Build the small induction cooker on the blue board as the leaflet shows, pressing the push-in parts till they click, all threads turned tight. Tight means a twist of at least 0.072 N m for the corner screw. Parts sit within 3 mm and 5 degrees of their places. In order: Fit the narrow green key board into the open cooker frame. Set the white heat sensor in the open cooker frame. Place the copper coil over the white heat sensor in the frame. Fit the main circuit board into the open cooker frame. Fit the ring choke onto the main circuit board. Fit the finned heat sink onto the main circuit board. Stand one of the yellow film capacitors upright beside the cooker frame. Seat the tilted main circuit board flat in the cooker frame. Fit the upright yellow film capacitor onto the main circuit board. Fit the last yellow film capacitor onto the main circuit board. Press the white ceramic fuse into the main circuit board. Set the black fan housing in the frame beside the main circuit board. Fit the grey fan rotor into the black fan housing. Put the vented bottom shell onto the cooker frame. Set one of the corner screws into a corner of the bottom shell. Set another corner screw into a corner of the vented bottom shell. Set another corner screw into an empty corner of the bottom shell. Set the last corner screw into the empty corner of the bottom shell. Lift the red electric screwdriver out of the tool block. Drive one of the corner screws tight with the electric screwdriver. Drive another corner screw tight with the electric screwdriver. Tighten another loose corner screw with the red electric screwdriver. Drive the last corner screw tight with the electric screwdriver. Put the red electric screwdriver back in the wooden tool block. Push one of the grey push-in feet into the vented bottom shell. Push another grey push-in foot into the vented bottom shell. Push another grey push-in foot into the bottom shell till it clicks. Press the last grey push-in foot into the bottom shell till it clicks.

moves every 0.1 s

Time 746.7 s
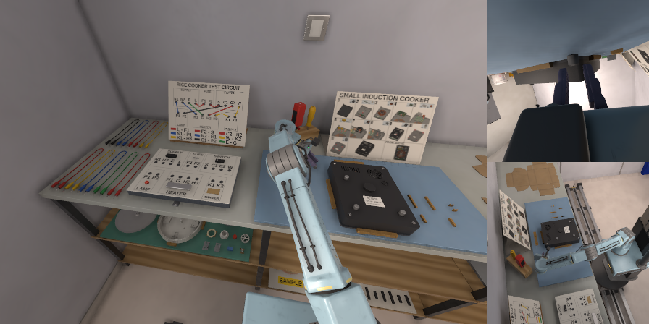C542 R579642402567560458553500584022e531591346

R500488501506513508503
R500495501509519512500
R498498502512523514500
R499500502515525514500
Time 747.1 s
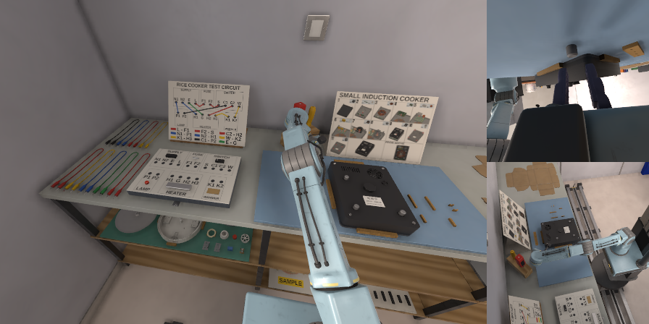C542 R579640402541578452576500565025e541591347

R499500502516526512500
R498500502517526511500
R498501502518526509500e507474490
R498500501519525507500
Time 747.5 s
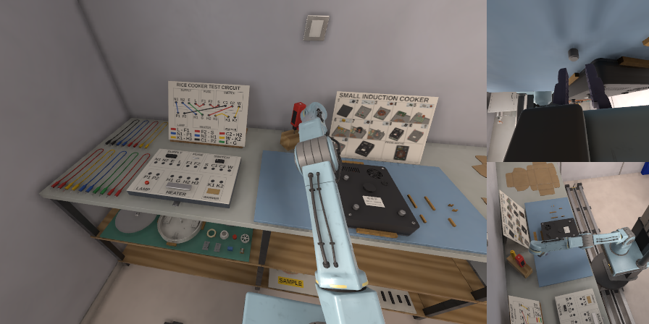C542 R578640403511593465595500530025e549583344

R498500502520525505500
R498501502520525503500
R497501502519524501500
R498500502516520500500
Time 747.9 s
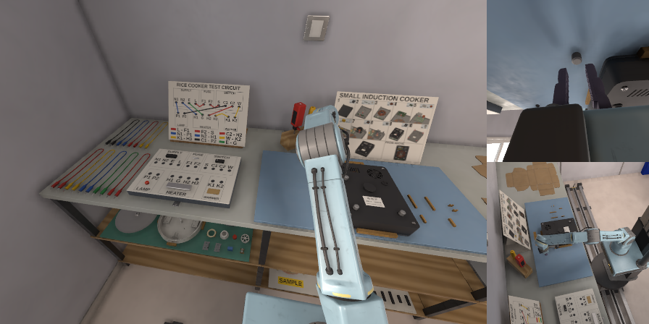C542 R577641404499600492600501494025e546569337

R499500501512515499500
R500500501506508499500
R500499500502502500500
hold
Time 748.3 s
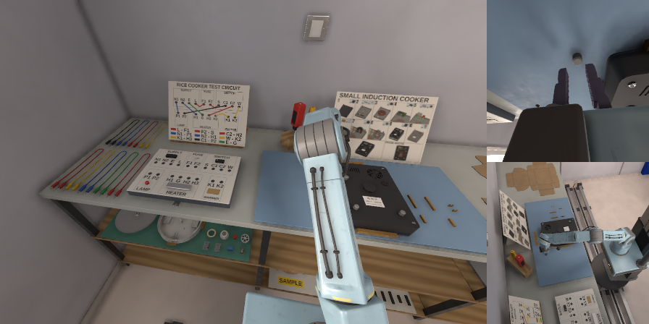C542 R577641404499600500599501484025e543565334

hold
R502508500
R505515500
R504517500
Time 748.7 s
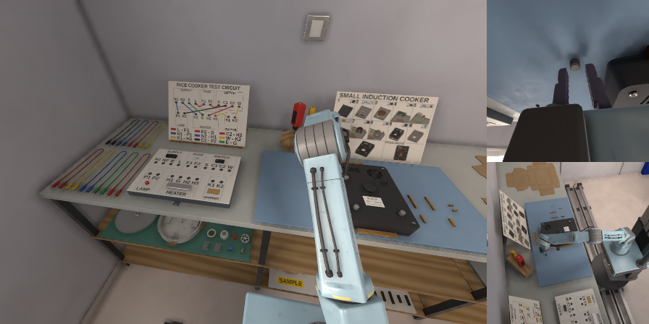C542 R578645404499600500599501484025e544566335

R502513500500500500475
R501507500
R502502500
hold
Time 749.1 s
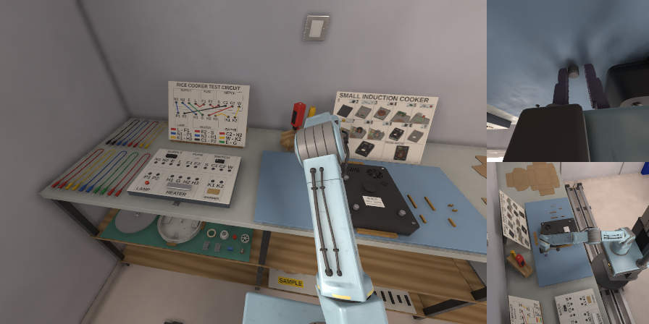C542 R579647404499600500599501484019e544568336

R501500500
hold
hold
hold
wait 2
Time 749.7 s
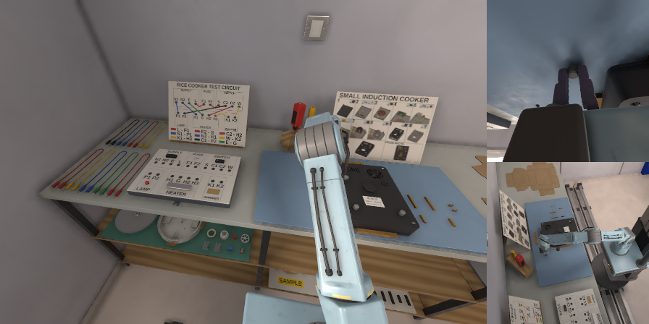C542 R579647404499600500599501484015e544568336

R500485500e497496497
R502470499
R509461493
R521462486
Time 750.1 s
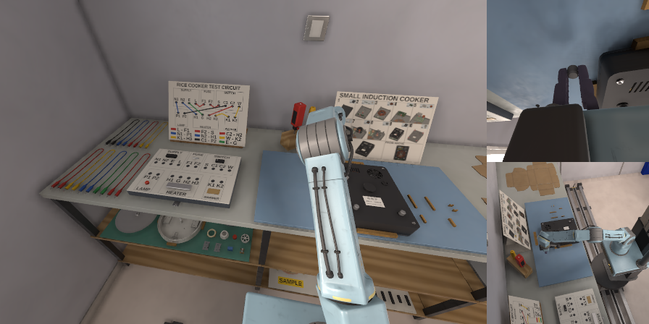C542 R581637403499600500599501484015e545563333

R534475477
R545491470
R548500468
R549500467e522491491
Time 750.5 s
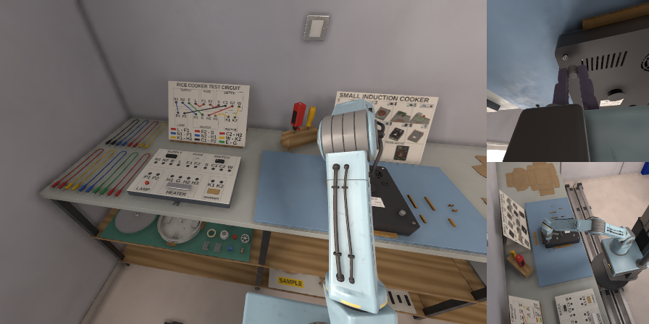C542 R599630391499600500599501484015e554556327

R548500468
R548501469
R549500468
R545501470
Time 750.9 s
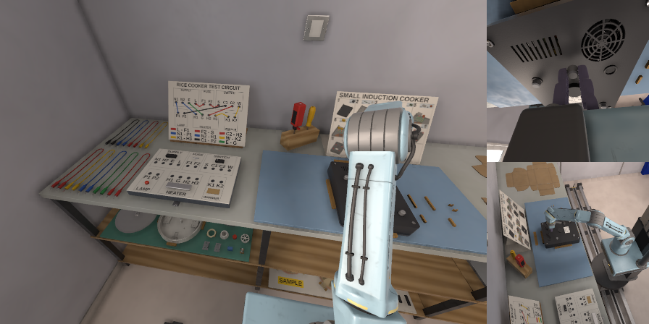C542 R620630377499600500599501484015e565553323

R537504475
R526506483
R513504492
hold
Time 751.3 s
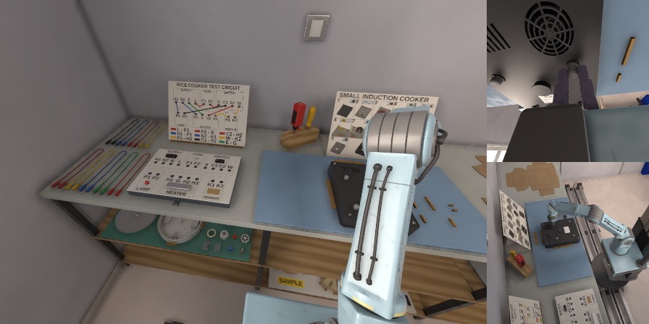C542 R632632369499600500599501484015e572553321

hold
hold
R500500499
R499501499
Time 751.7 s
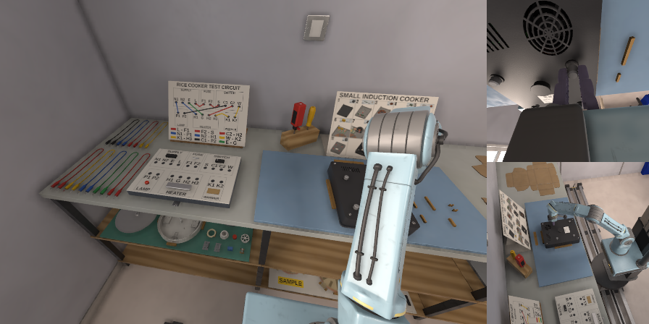C542 R632632369499600500599501484015e572553321

R499502499
R499503500
R500504500
R500504500e498502503
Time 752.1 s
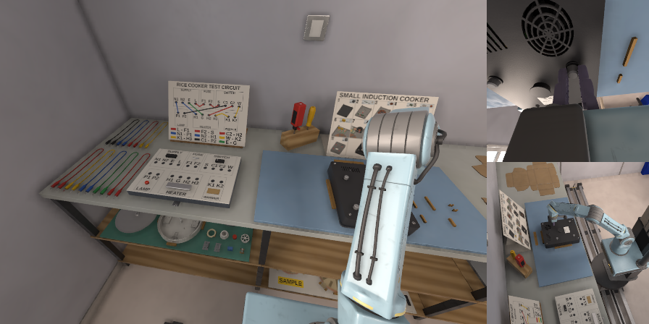C542 R632633369499600500599501484015e572553322

R500503500e498502503
R500502500e499501501
R500503500e500501501
Re500501501
hold
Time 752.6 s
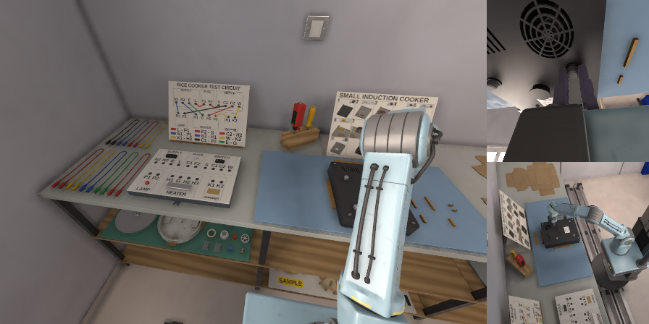C542 R632634369499600500599501484015e572554323

hold
R500504500
R500506500
R500508500
R500510500
R500511500
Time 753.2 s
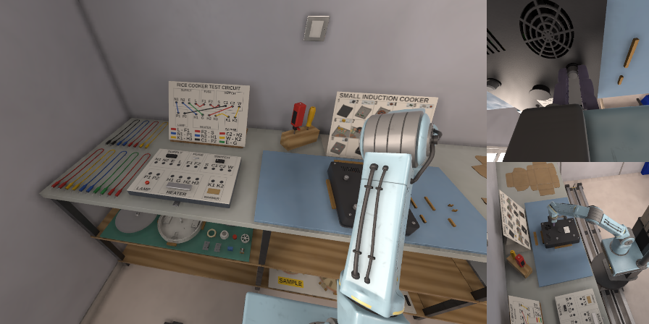C542 R632635369500600500599500484015e572554323

R500500500
R500500500
hold
hold
hold
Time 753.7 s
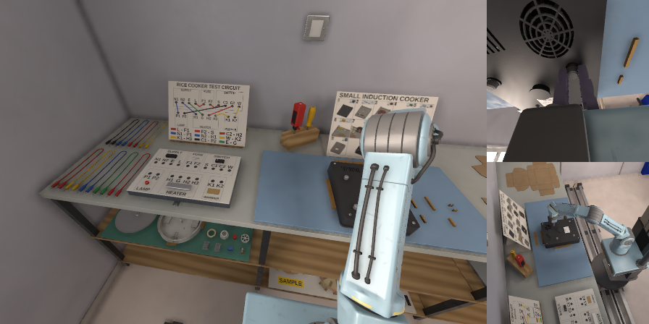C542 R632634369499600500599501484015e572554322

hold
R500501500500500500510
R500501500500500500507
hold
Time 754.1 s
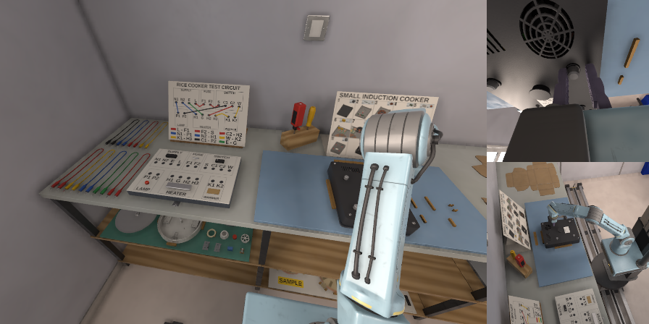C542 R632635368499600500599501484022e572554322

hold
R500499500
hold
R499500500
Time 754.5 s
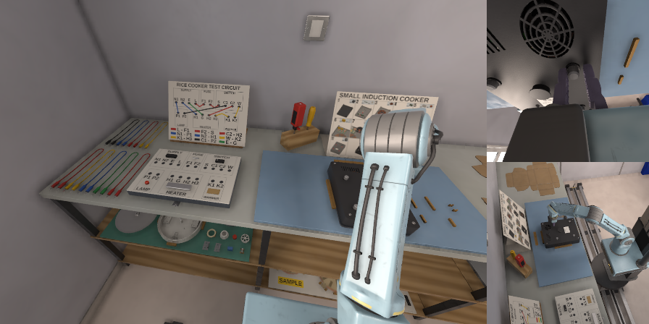C542 R631634368499600500599501484022e572554322

R499496500
R500489500
R505489499
R511495499
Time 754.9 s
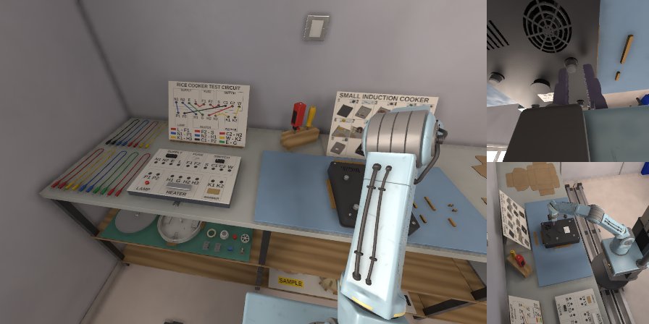C542 R633631368499600500599501484022e572553321

R511500499
hold
hold
hold
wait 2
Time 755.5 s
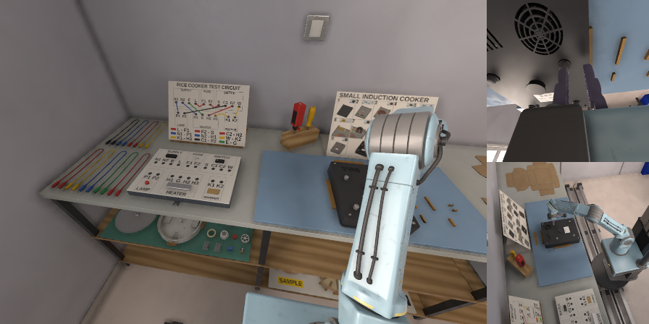C542 R635631368499600500599501484022e574553321

R500502499
R500504499
R500505500
R500505500
R500507500
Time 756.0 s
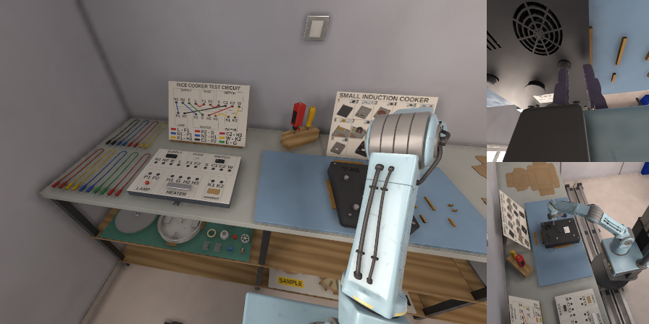C542 R635632368499600500599501484022e574553322

R500509500
R500511501
R500513500
R500515500
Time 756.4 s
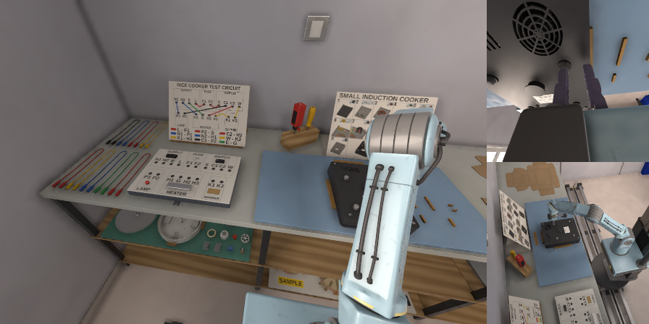C542 R635632368499600501599501484022e574554322

R500501501
hold
hold
hold
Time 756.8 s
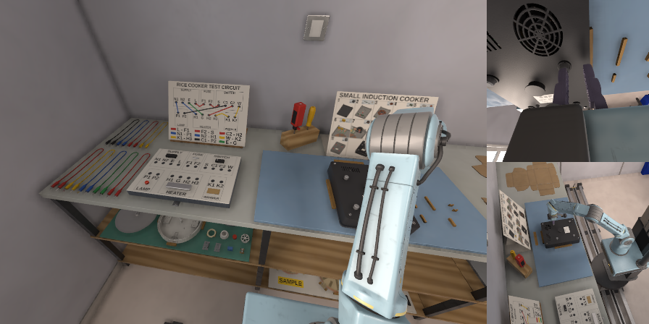C542 R635632368499600500599501484022e574554322

hold
hold
R500499500
R500494499
R500479498
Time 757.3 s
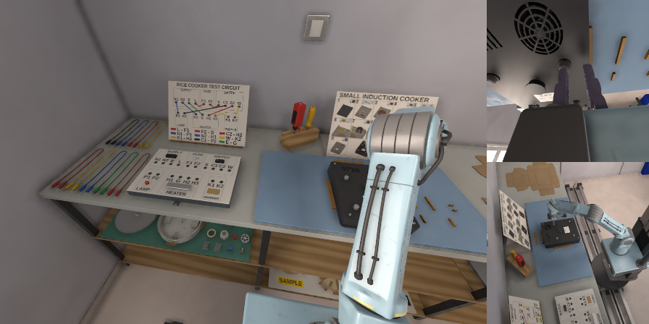C542 R635630368499600500599501484022e574553321

R500465495500500500540
R498457480500500500540
R495456463500500500540
R492458451500500501540
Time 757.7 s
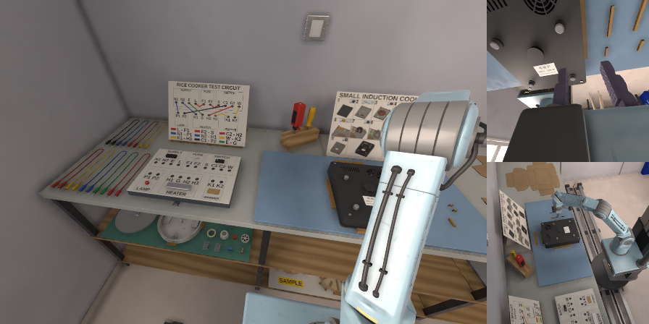C542 R633611357500600500599500484051e571543311

R492465450e485469459
R493472456e487476465
R494479467
R497490482
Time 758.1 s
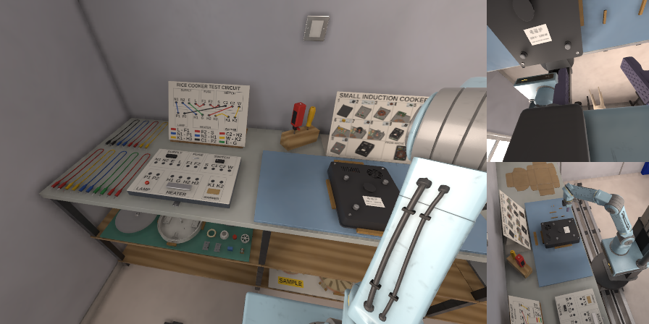C542 R631600340499600500599501483072e566532295

hold
hold
hold
hold
hold
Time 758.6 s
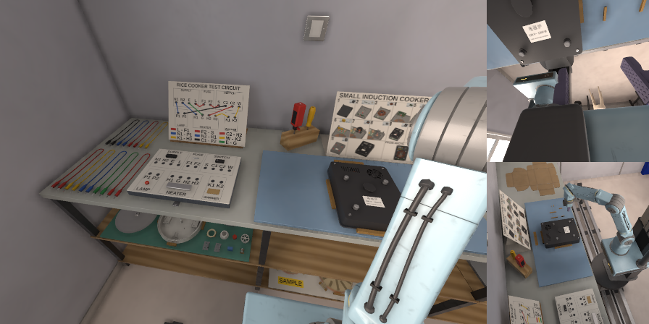C542 R630600339499600500599501484072e565532294

hold
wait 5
R500499500
hold
R500500500
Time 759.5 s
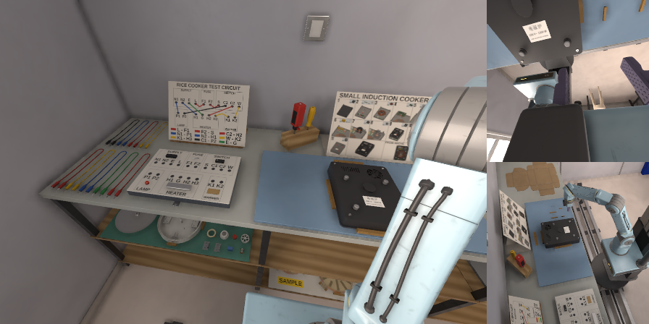C542 R630600339499600500599501484072e565532294

done
